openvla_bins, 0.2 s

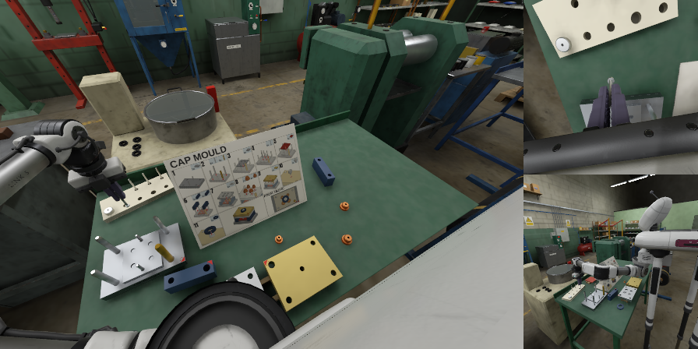R -439 65 574, -1 68 73, 85 -38 37, 5. Base. Head -26 47. Camera 606, 0 -68 -73

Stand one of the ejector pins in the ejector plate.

152 151 108 128 128 128 0 128 128 128 128 128
